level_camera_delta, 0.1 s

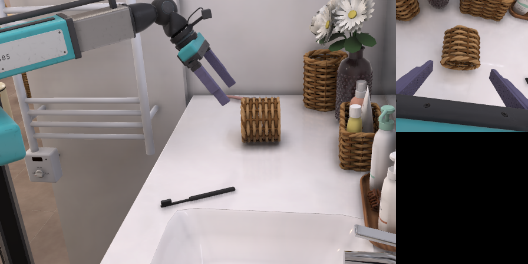R 44 461 1262, 56 82 -10, -17 0 -98, 128. Camera 613, -3 42 91, 100 8 0

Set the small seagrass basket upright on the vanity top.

R534498497500496500500
